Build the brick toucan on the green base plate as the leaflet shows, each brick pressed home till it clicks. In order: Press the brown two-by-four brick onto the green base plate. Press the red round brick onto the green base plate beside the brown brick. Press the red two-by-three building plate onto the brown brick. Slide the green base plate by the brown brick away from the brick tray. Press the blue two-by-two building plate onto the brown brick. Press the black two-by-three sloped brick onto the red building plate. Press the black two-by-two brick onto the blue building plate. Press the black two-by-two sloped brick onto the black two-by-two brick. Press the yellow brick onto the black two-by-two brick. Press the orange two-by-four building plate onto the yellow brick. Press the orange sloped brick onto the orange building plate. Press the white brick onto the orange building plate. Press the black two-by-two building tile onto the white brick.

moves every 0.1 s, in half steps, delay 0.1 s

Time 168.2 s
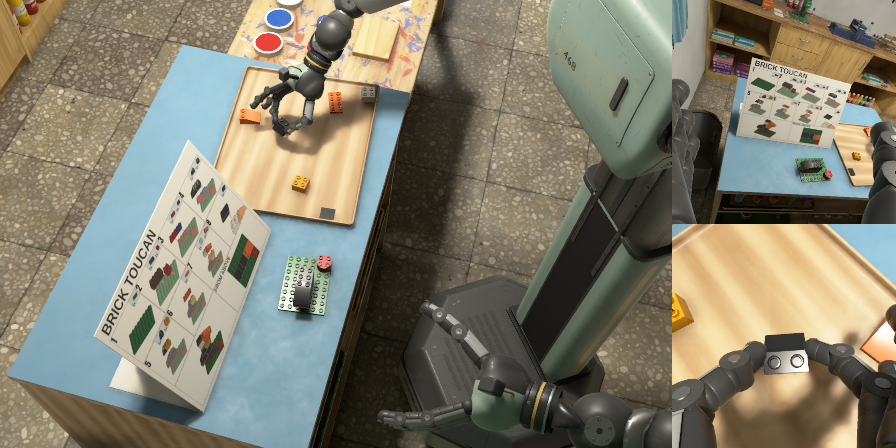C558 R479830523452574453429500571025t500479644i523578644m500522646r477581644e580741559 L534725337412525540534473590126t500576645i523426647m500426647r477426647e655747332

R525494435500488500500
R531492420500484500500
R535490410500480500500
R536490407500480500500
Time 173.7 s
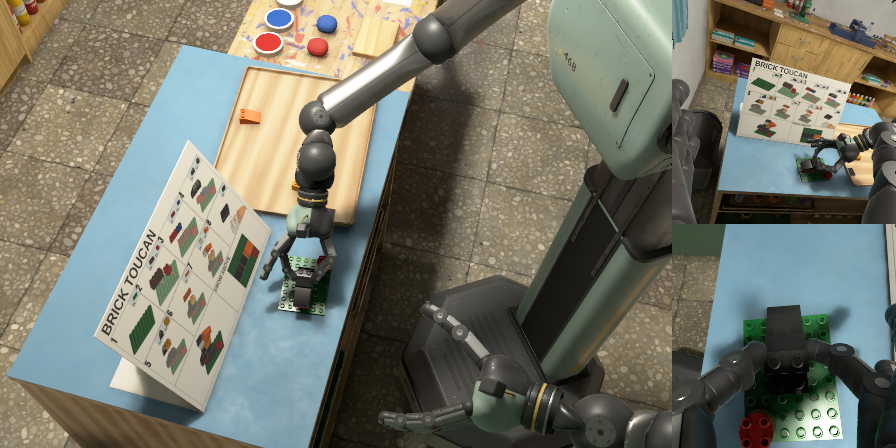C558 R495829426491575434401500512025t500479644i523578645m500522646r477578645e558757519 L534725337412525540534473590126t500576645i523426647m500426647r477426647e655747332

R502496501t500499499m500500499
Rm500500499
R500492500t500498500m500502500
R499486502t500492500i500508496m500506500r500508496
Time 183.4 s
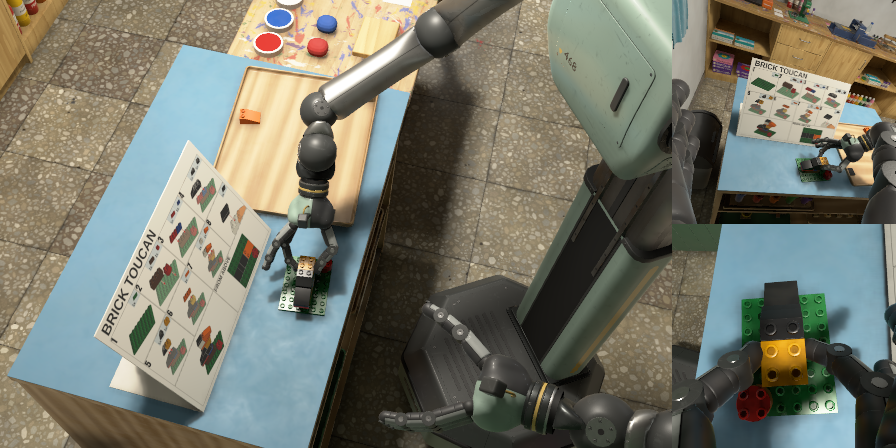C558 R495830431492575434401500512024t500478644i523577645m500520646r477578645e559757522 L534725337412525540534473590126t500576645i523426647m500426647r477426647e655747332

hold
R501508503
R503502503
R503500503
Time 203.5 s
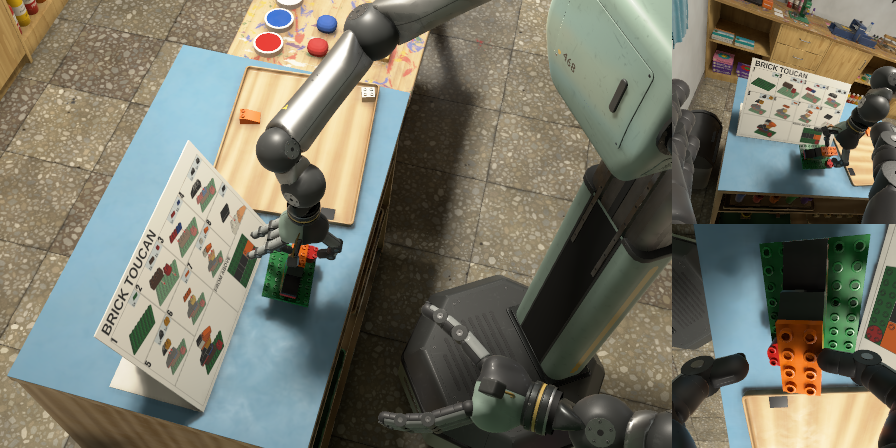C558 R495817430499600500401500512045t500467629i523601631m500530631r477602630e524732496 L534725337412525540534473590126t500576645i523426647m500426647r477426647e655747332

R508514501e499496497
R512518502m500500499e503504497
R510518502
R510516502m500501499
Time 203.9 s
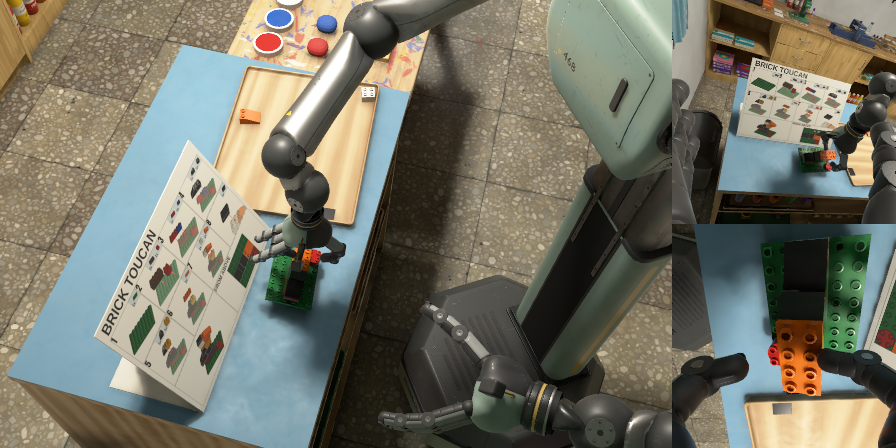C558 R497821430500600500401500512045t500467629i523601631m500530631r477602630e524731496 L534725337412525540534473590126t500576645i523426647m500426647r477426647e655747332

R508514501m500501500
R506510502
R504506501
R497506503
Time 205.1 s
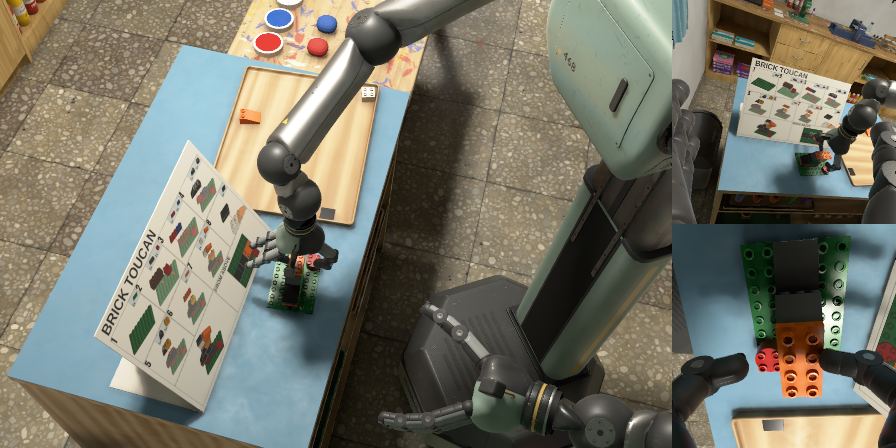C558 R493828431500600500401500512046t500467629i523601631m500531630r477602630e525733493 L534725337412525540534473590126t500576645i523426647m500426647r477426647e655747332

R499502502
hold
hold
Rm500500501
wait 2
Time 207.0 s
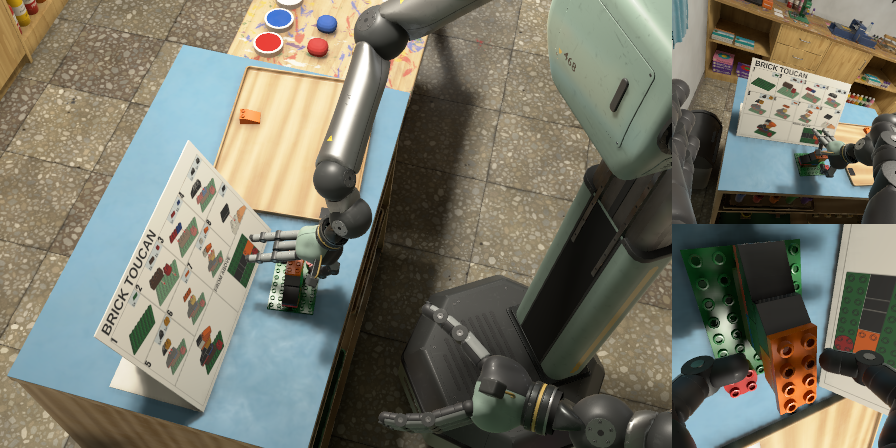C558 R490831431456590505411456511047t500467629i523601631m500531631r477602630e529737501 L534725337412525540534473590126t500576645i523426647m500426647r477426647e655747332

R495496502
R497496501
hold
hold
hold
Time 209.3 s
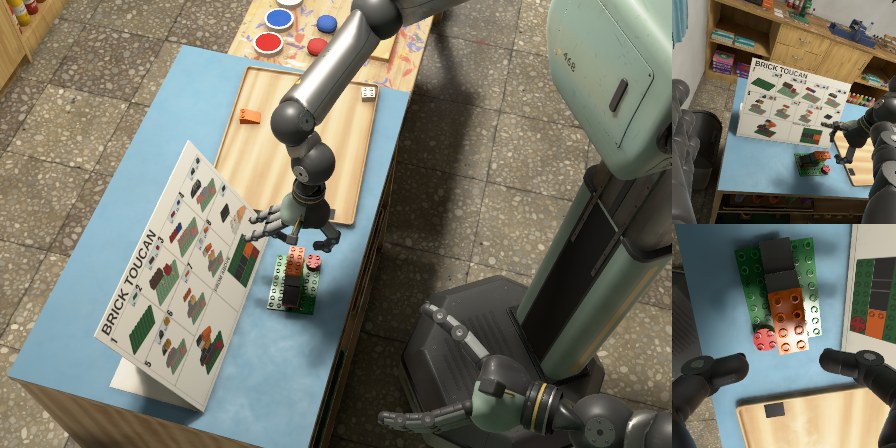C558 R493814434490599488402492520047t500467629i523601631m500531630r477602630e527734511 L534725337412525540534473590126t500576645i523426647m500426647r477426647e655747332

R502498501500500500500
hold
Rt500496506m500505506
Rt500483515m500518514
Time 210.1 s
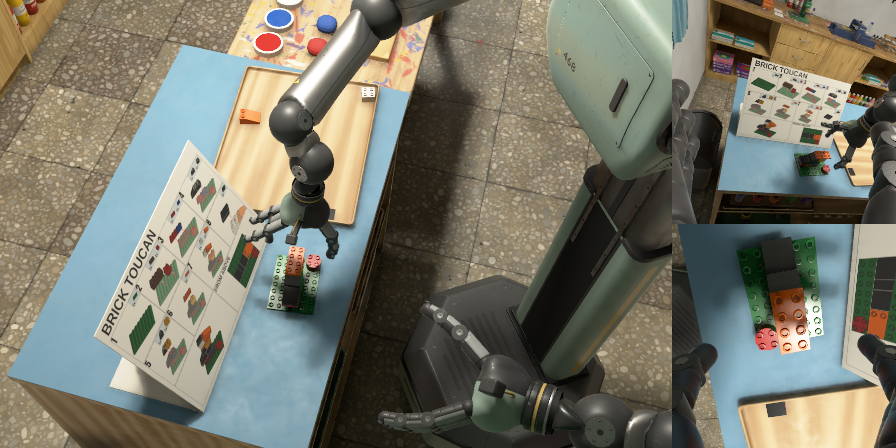C558 R493814434490599488402493521116t500434647i523601631m500568647r477602630e527734510 L534725337412525540534473590126t500576645i523426647m500426647r477426647e655747332

hold
Rt500498499
R500498504t500501500i500502498m500498500
R501500513496504500500t500505500m500494500
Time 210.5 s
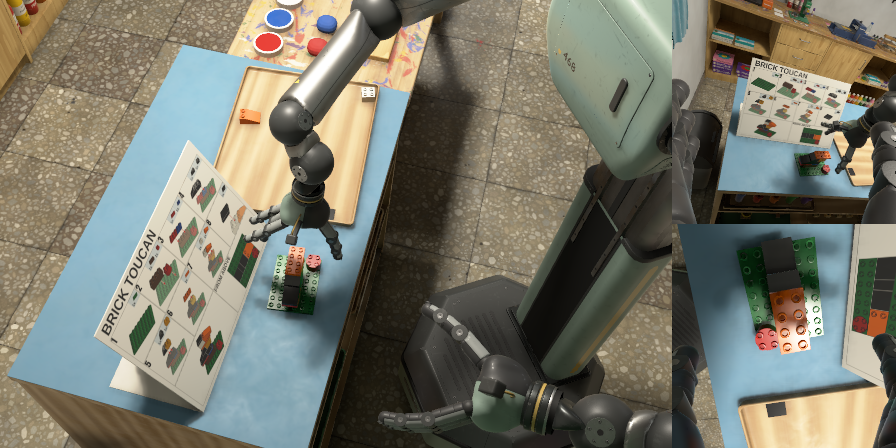C558 R493814434490599488402493521126t500425645i523601631m500573646r477602630e527734510 L534725337412525540534473590126t500576645i523426647m500426647r477426647e655747332

R503502527491508501500t500508500m500491500
R504504546486514503500t500510500m500490500
R505506560481518505500t500510500m500490500e536500595
R507510576476522506500t500509500m500489500
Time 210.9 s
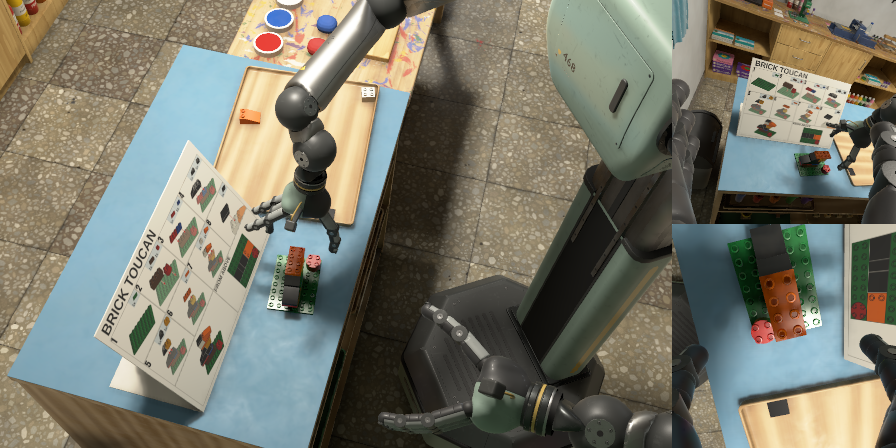C558 R493815441488598481404493529111t500434645i523600631m500563647r477602630e530735519 L534725337412525540534473590126t500576645i523426647m500426647r477426647e655747332

R506510584474524507500t500507500m500489500
R503512587475528510500t500506499m500489500
R497510585477528510500t500506499m500489500
R490510588478528513500t500507499m500488500
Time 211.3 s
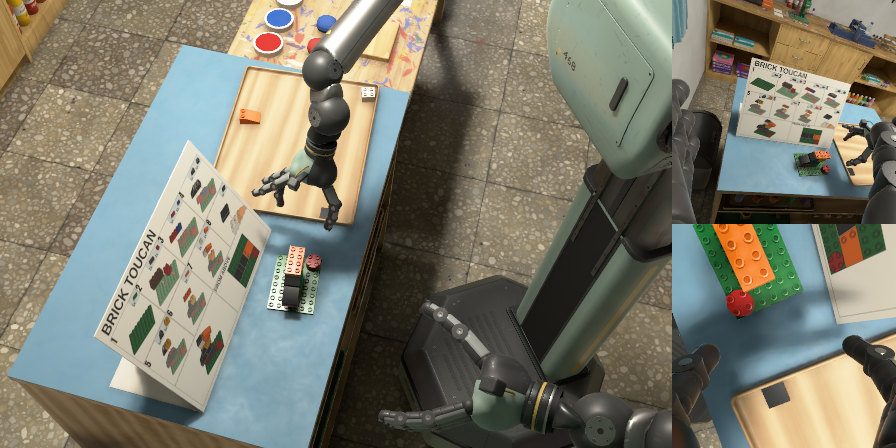C558 R493817458477592468412495547089t500443645i523600631m500550647r477602630e543733543 L534725337412525540534473590126t500576645i523426647m500426647r477426647e655747332

R481510587480528514500t500508500m500488500
R472510588480530512500t500509500m500488500e542466557
R465510585482532512500t500509500m500490500e533470543
R462512586484532513500t500509500m500495500
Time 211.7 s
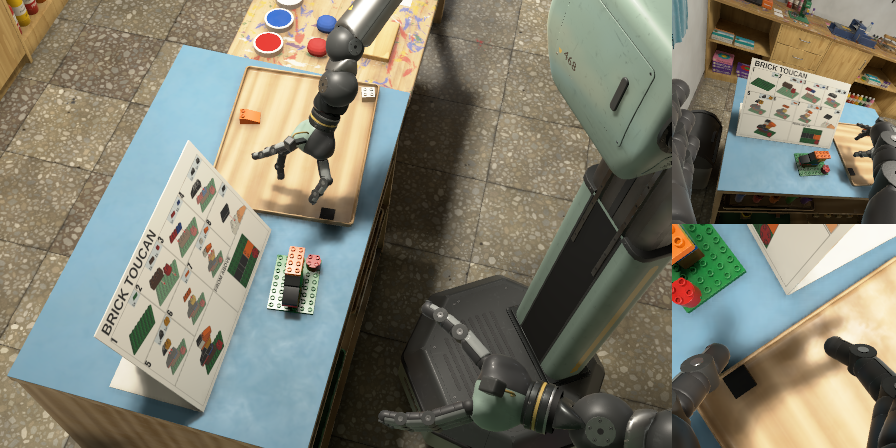C558 R488819477462584462425496566068t500451645i523600631m500536647r477602630e554726560 L534725337412525540534473590126t500576645i523426647m500426647r477426647e655747332

R464510589487532512500t500509500m500496500
R463510591489534513500t500509500
R461510590491534512500t500510500
R460512592492536510500t500503500i500502498m500493499
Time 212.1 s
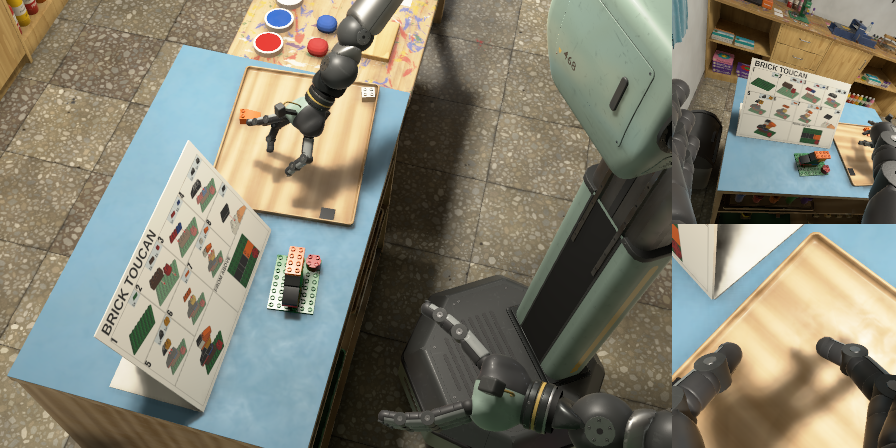C558 R479822496446577465444498583053t500460645i523600631m500531647r477602630e561722566 L534725337412525540534473590126t500576645i523426647m500426647r477426647e655747332

R458510593494536510500t500512498i500499500m500480495r500498502e509502504
R458510593497536507500t500502500i500502498m500501500r500500499
R458508593498536506500t500503500m500502501
R458510593497538503500i500504496m500511502e514526491
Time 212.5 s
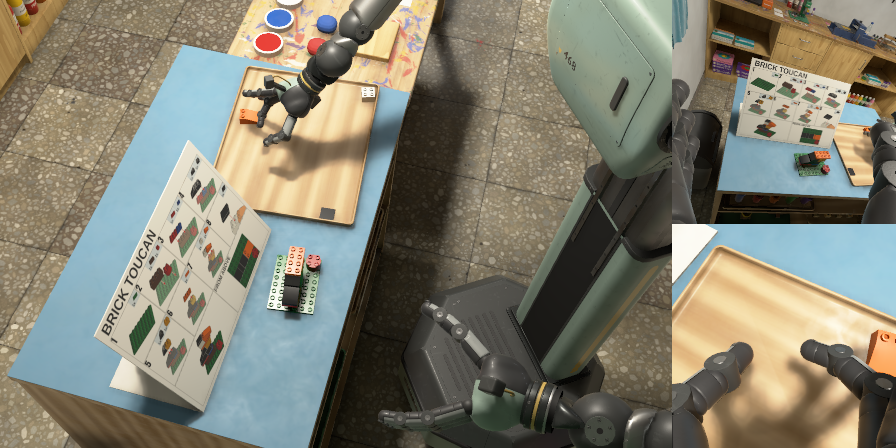C558 R468824517434572479468499595037t500467644i523598633m500523645r477601631e563722567 L534725337412525540534473590126t500576645i523426647m500426647r477426647e655747332

R457510589497536501500i500504496r500504496e521540485
R465512581500534500500r500504496e521544480
R472512566500528500500r500504496e516542476
R480512546500516500500i500504496e509534478
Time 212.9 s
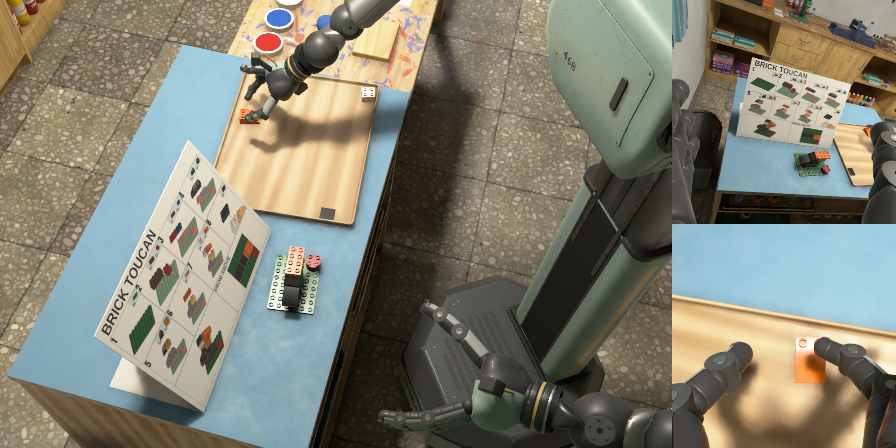C558 R459827535430571495493500600045t500467645i523598633m500530646r477599632e567729564 L534725337412525540534473590126t500576645i523426647m500426647r477426647e655747332

R490514526501508498500e503526482
R496508509i500506494e501516487
R501502503r500504496
hold
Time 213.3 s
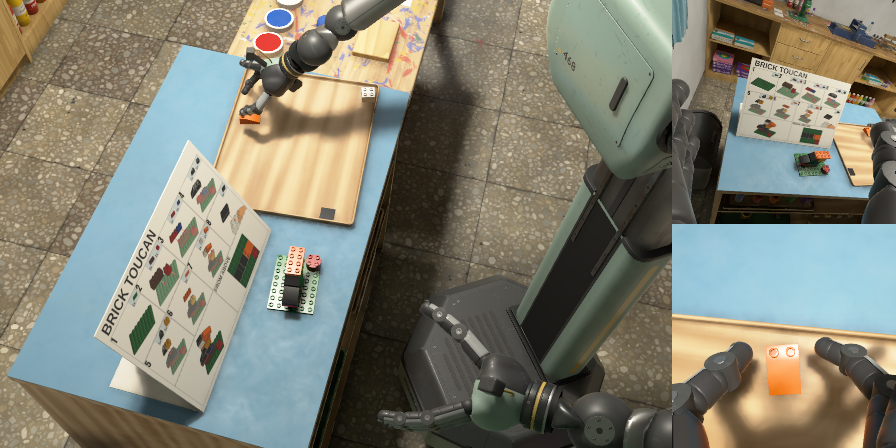C558 R457830540431572499498500600045t500467645i523598633m500531646r477598633e568735561 L534725337412525540534473590126t500576645i523426647m500426647r477426647e655747332

Ri500504496
R503498499
Rr500504496
R501498498
R501496496
Ri500504496r500506494
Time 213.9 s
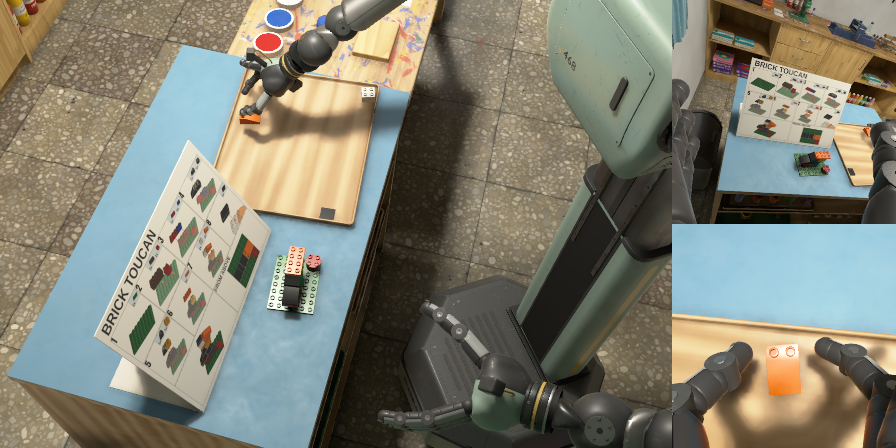C558 R457830540431572499498500600045t500467645i523598633m500531646r477598633e568735560 L534725337412525540534473590126t500576645i523426647m500426647r477426647e655747332

hold
hold
R503508499r500504496
R504520500i500504496e504522484
R504530500499500502500e508532473
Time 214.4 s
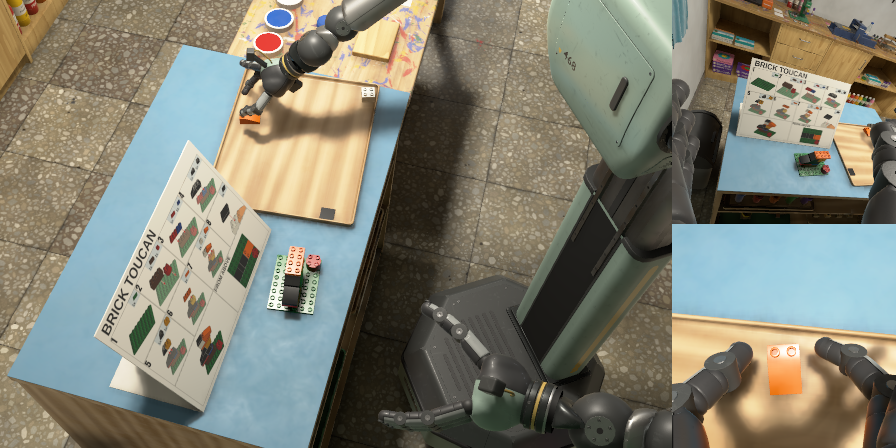C558 R457830540431572499498500600045t500467645i523598633m500531646r477599632e568735560 L534725337412525540534473590126t500576645i523426647m500426647r477426647e655747332

R507536498e510536469
R504530500e505532470
R503526499i500504496r500504496e501526475
R502518501
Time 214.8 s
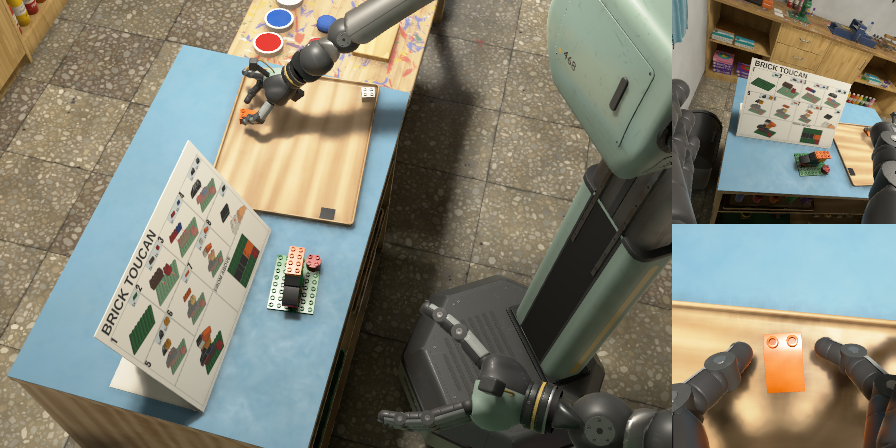C558 R458837540430572499498500600045t500467645i523598633m500531646r477598633e570742554 L534725337412525540534473590126t500576645i523426647m500426647r477426647e655747332

R502512501
hold
Ri500504496r500504496
hold
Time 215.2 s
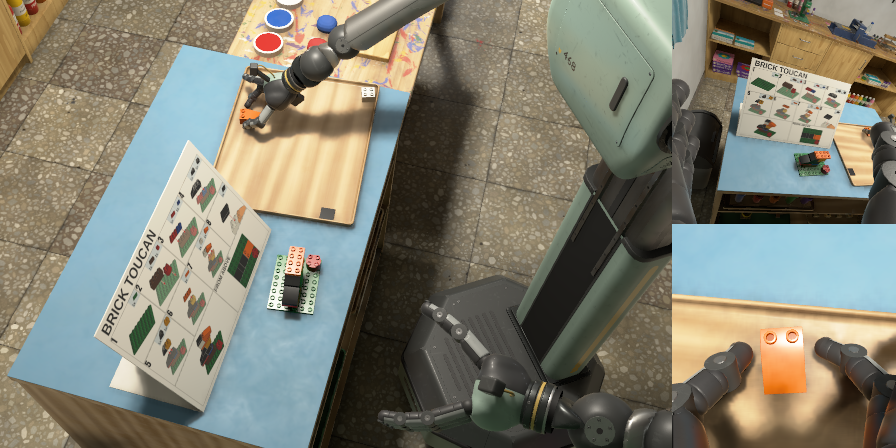C558 R458841540430571499498500600045t500467645i523598633m500531646r477598633e570744552 L534725337412525540534473590126t500576645i523426647m500426647r477426647e655747332

R502498501
Rt500501500i500505495m500499500
Rt500505500m500495500
hold
Rt500505500
Rt500505500m500496500
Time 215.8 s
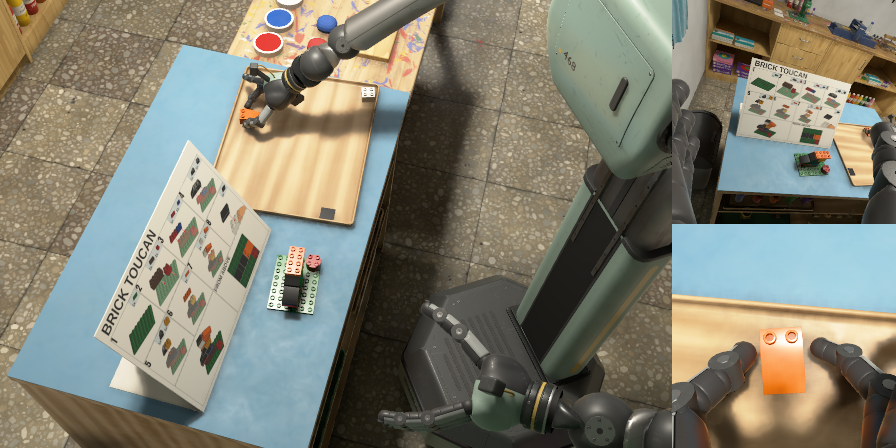C558 R458841540430571499498500600038t500471645i523598633m500527646r477598633e570744552 L534725337412525540534473590126t500576645i523426647m500426647r477426647e655747332

Rt500505500m500496500
Rt500505500m500496500
Rt500505500m500496500
Rt500502500m500499500
Rt500507498i500503497m500489497r500503497
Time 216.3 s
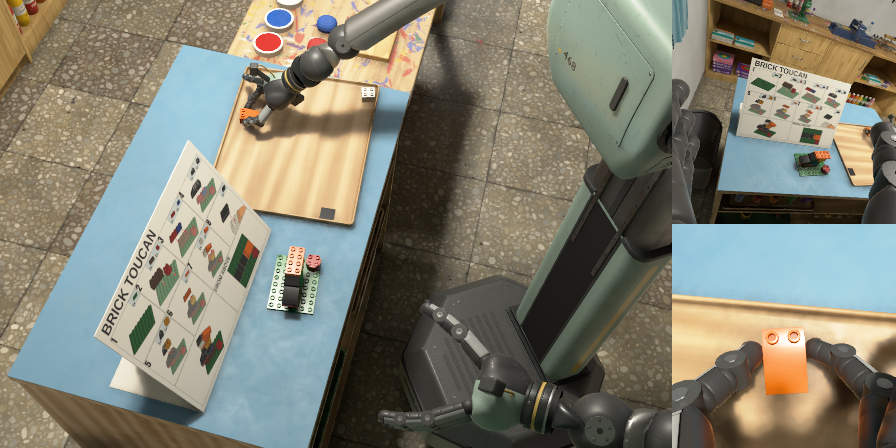C558 R458840540430571499498500600029t500476645i523598633m500523647r477598633e570744552 L534725337412525540534473590126t500576645i523426647m500426647r477426647e655747332

Rt500514495i500501499m500477491r500501500
Rt500520492i500497502m500469486r500497502
Rt500520492i500496503r500495504
R502492501t500521491i500496503m500470486r500494505
R502484501t500521492i500498502r500493505
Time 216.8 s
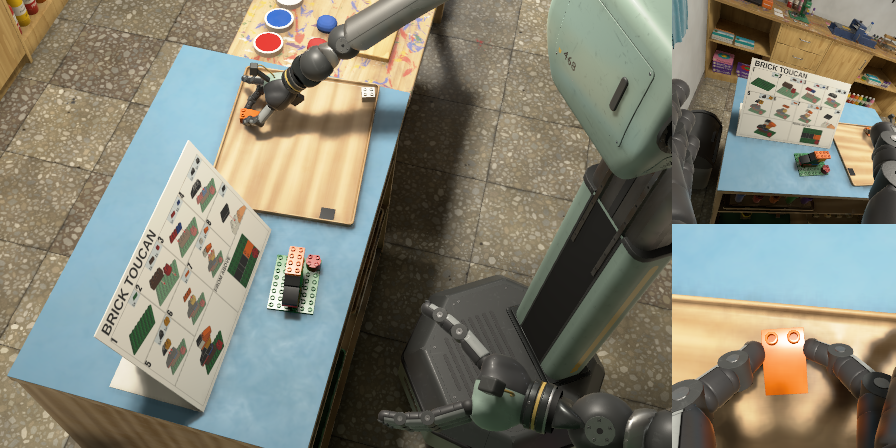C558 R458840540430571499498500600025t500478644i523592638m500521646r477596635e570744552 L534725337412525540534473590126t500576645i523426647m500426647r477426647e655747332

R502474501
R503466499r500496502
R503460499t500520492i500499500r500496503e512488518
R500456500i500498501r500495503e516492513
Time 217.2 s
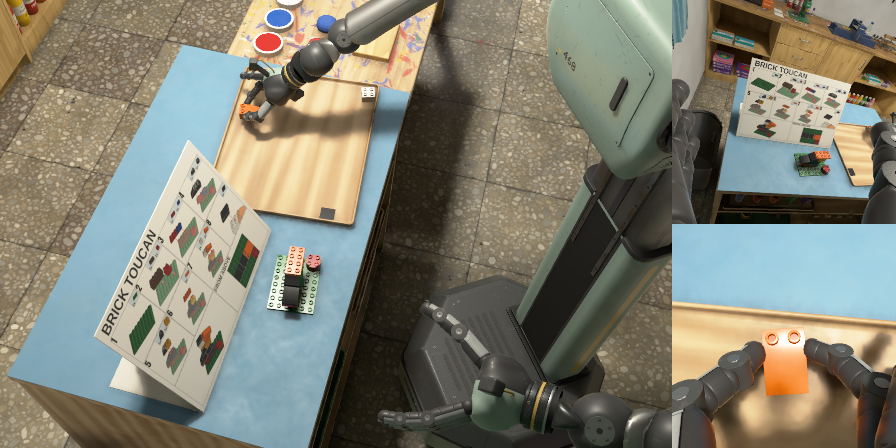C558 R458837540430571499499500600025t500478644i523590640m500521646r477589640e571742555 L534725337412525540534473590126t500576645i523426647m500426647r477426647e655747332

R502472501i500497502e510498506
Ri500495503r500499500
Ri500496502r500499500
Ri500498501r500498501
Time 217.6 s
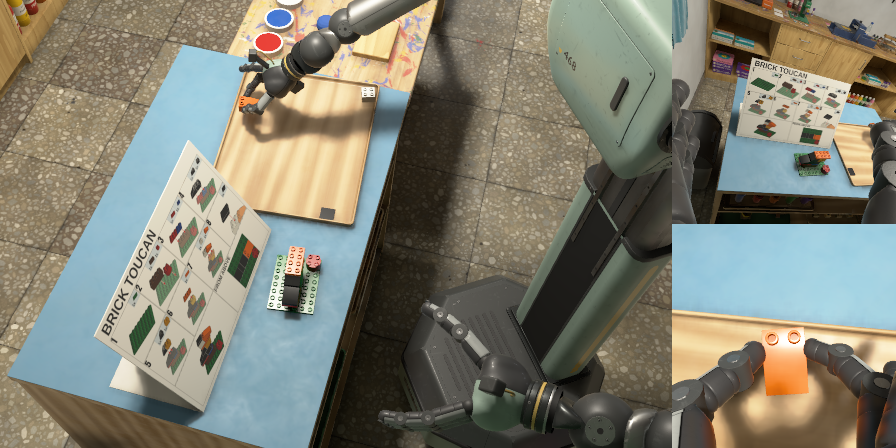C558 R458830540430572499498500600025t500478644i523588641m500521646r477584643e573741557 L534725337412525540534473590126t500576645i523426647m500426647r477426647e655747332

R503498497500498500500i500498501r500496502
R512494481500492500500
R519492462500484500500
R529488442500476500500i500498501r500498501
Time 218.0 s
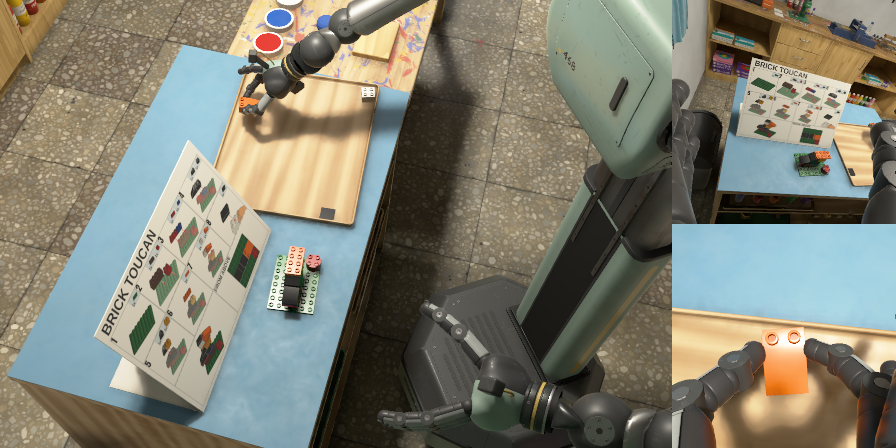C558 R458830538430572497496500600025t500478644i523583643m500521646r477582644e574741557 L534725337412525540534473590126t500576645i523426647m500426647r477426647e655747332

R536486428500468500500
R541486417500464500500e506482517
R540486413499462502500e501482515
R540484413499462502500
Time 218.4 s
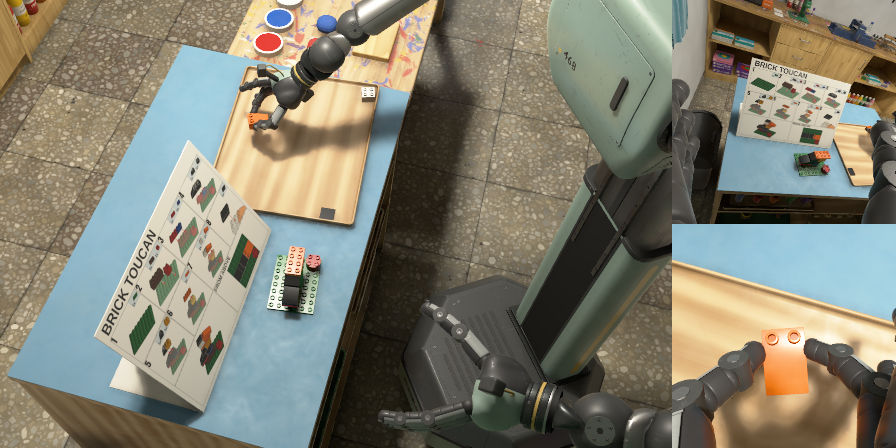C558 R466827523433572482475500597025t500478644i523582644m500521646r477580644e576738561 L534725337412525540534473590126t500576645i523426647m500426647r477426647e655747332

R542486413498462499500
R540486413498462499500
R539484414500462500500
R540484413500462500500
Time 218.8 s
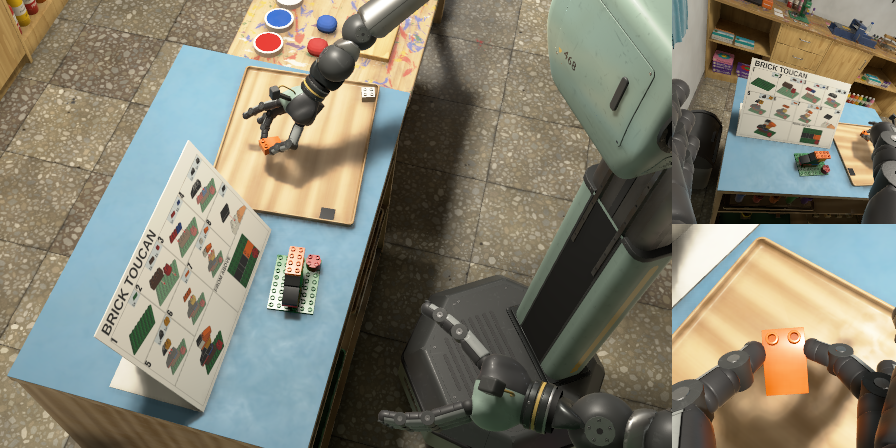C558 R474825504440571464448500586025t500478644i523582644m500521646r477580645e576736562 L534725337412525540534473590126t500576645i523426647m500426647r477426647e655747332

R540486413500462500500e478496496
R538484412500462500500
R538484414498462499500
R533484410498462499500
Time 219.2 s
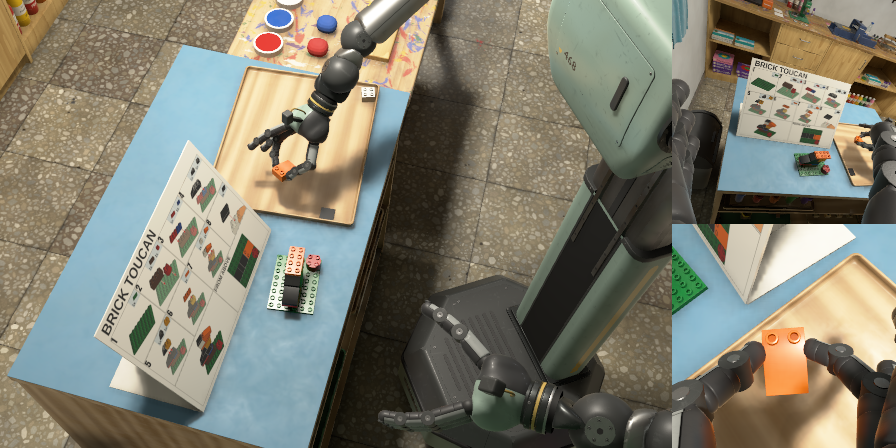C558 R483822484452571449427499568025t500478644i523582644m500521646r477580645e572735562 L534725337412525540534473590126t500576645i523426647m500426647r477426647e655747332

R527486408500462500500
R519486407500462500500
R513484404501462498500
R507484404501462498500
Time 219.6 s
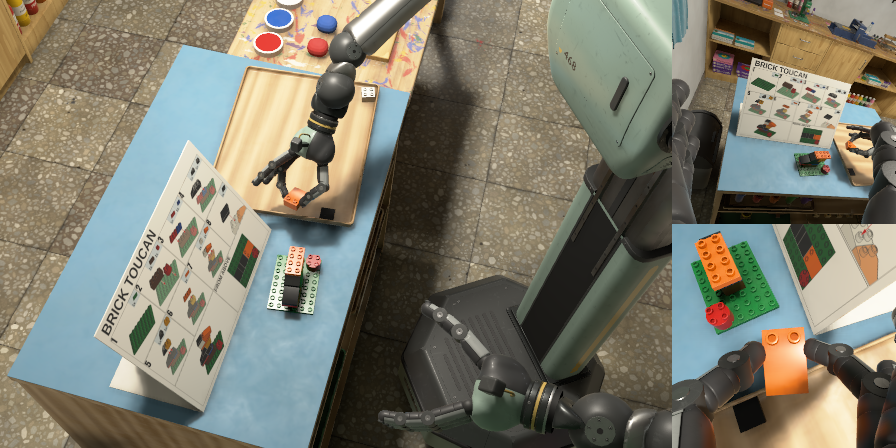C558 R489819467466571438412499548025t500478644i523582644m500521646r477580645e565739555 L534725337412525540534473590126t500576645i523426647m500426647r477426647e655747332

R504486405500464500500
R505492416498468499500
R504498433500474500500e450506446
R502508460500484500500
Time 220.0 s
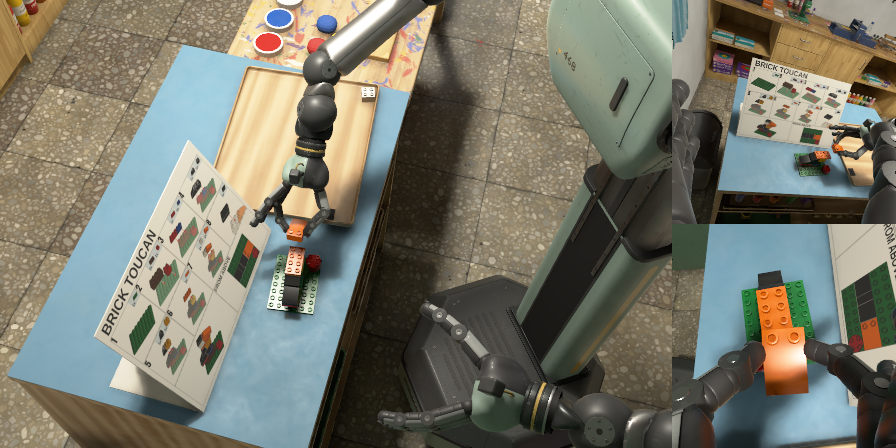C558 R491817444486571431402500520025t500478644i523582644m500521646r477580645e553743542 L534725337412525540534473590126t500576645i523426647m500426647r477426647e655747332

R503514482
R503510497
hold
R502500501
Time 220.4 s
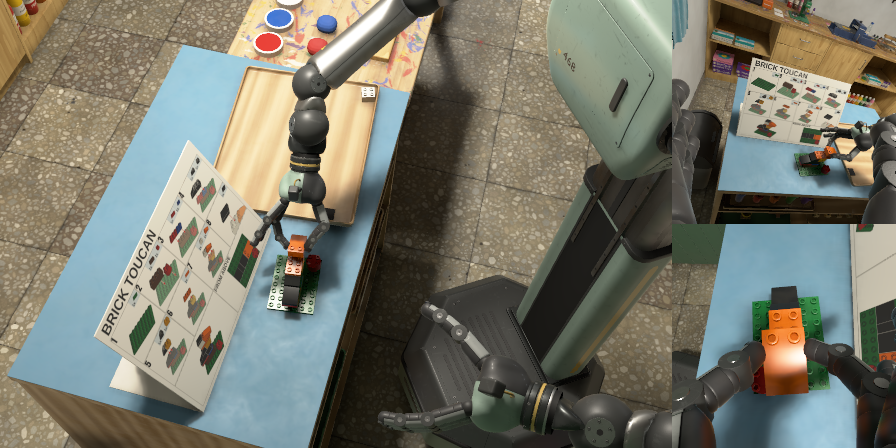C558 R491819438491571430401500513025t500478644i523582644m500521646r477580645e549744537 L534725337412525540534473590126t500576645i523426647m500426647r477426647e655747332

hold
hold
hold
R501498503
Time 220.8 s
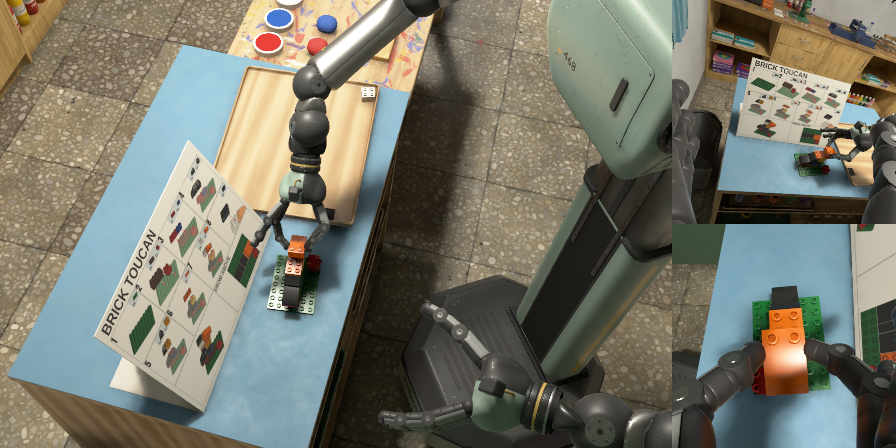C558 R491819438491571430401500513025t500478644i523582644m500521646r477580645e549744537 L534725337412525540534473590126t500576645i523426647m500426647r477426647e655747332

R500498504
hold
hold
hold
R501504503
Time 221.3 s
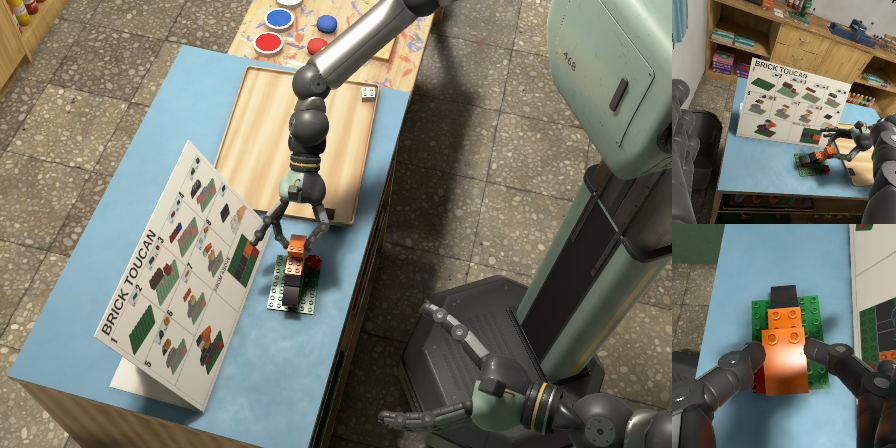C558 R491819438491571430401500513025t500478644i523582644m500521646r477580645e549744537 L534725337412525540534473590126t500576645i523426647m500426647r477426647e655747332

R501508503
R501508503
R501506503
R502504501
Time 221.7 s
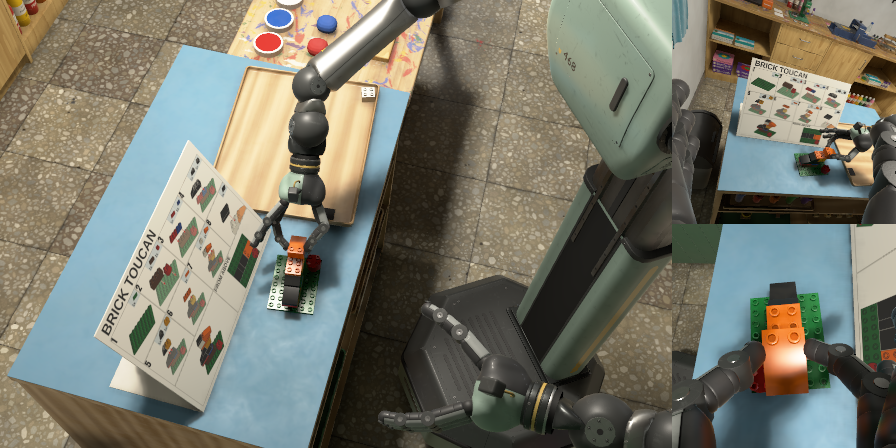C558 R491821438491571430401500513025t500478644i523582644m500521646r477580645e549744536 L534725337412525540534473590126t500576645i523426647m500426647r477426647e655747332

R502504501
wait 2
Rt500523490i500499500m500465482r500499500
R502496501t500528487m500459477
R500494500i500499500m500459476r500499500
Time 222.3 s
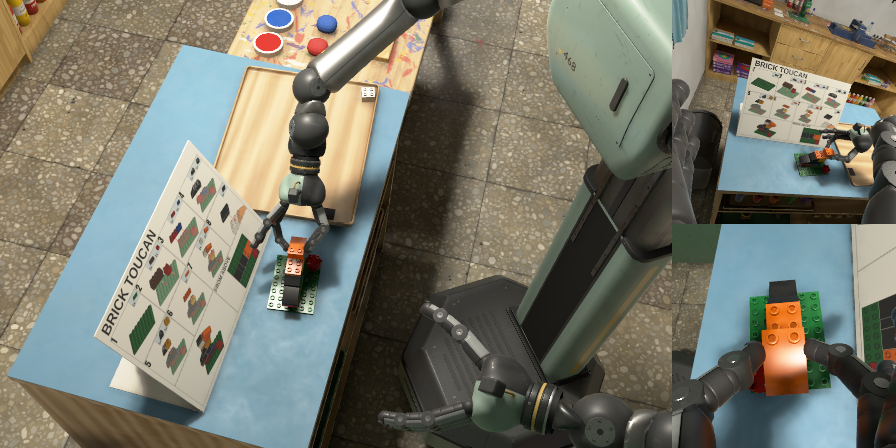C558 R491822438491571430401500513025t500478644i523581644m500521646r477579645e549744536 L534725337412525540534473590126t500576645i523426647m500426647r477426647e655747332

Ri500497501m500458476r500499500
R500500500t500528487
R502504501
R502506501
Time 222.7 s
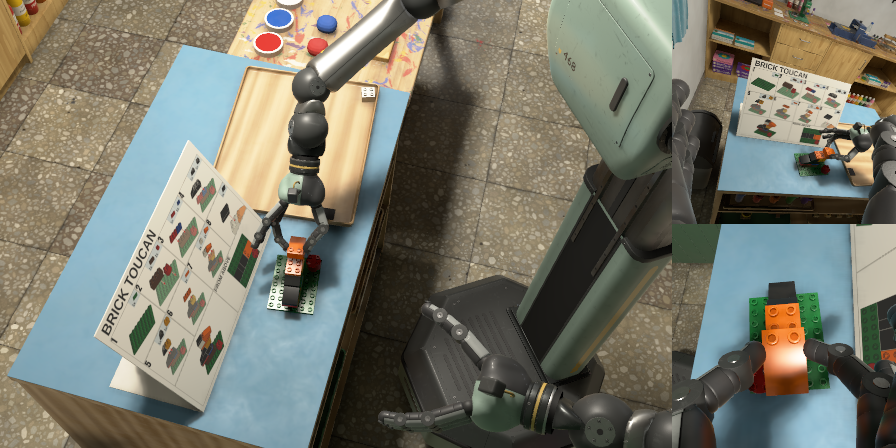C558 R490821438491571430401500513024t500478644i523579644m500521646r477578645e549744536 L534725337412525540534473590126t500576645i523426647m500426647r477426647e655747332

R501506503
R502506501
R503510499
R501514498
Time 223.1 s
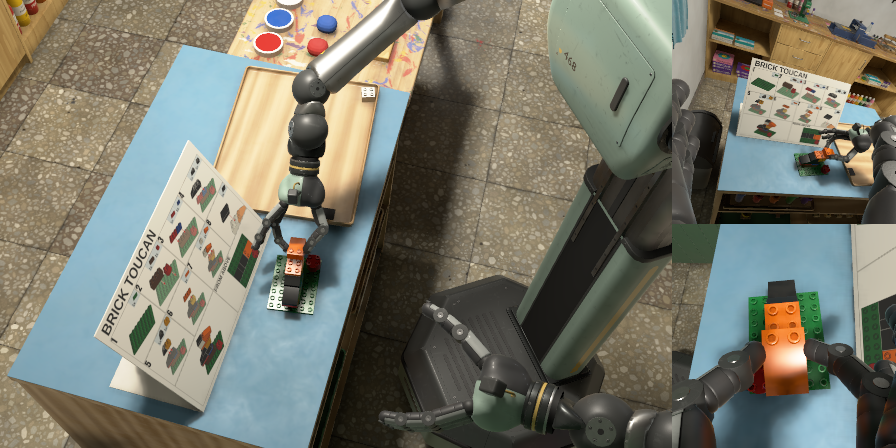C558 R490822438491571430401500513024t500478644i523578645m500520646r477578645e549745535 L534725337412525540534473590126t500576645i523426647m500426647r477426647e655747332

R501516498
R501514496
R503512499
R504504501
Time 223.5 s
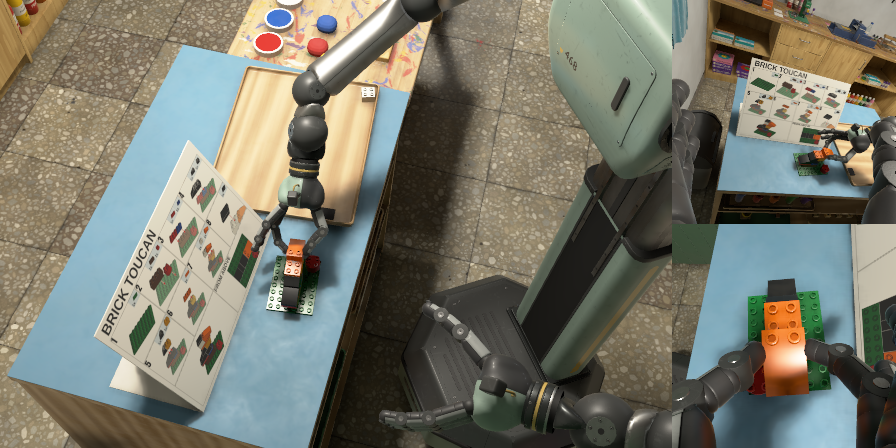C558 R490823438491571430401500513024t500478644i523578645m500521646r477578645e549745534 L534725337412525540534473590126t500576645i523426647m500426647r477426647e655747332

R504498506
hold
R503498503
hold
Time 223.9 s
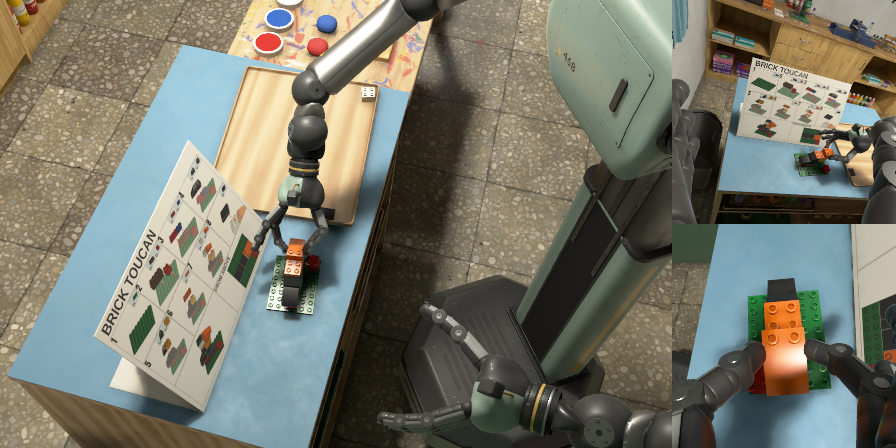C558 R490823438491571430401500513024t500478644i523578645m500521646r477578645e549745535 L534725337412525540534473590126t500576645i523426647m500426647r477426647e655747332

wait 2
R502498501
Rt500515495m500477491
R502496501t500501500m500499500
Rt500499500m500501500
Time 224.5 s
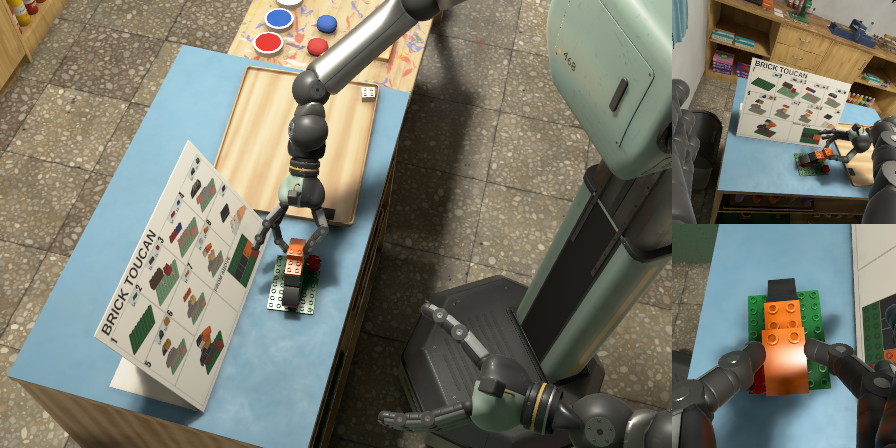C558 R490823438491571430401500513025t500478644i523578645m500521646r477578645e549745535 L534725337412525540534473590126t500576645i523426647m500426647r477426647e655747332

hold
R501496503t500499499
Rm500500499
R502494501t500495500i500502499m500504500r500502499
R502490501t500492500i500512494m500507500r500512494
